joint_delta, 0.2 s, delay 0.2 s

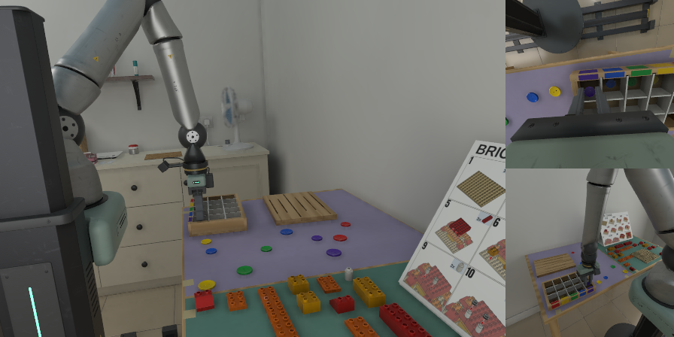R joints 50 34 -10 138 35 10 2, 211 -282 51, 0 0 -100, 100 -7 0, 20. Torso joints 538. Base. Camera -727 -252 369, 96 -19 -21, -21 -98 -6

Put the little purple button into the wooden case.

R533531536494510468487494 B500500500
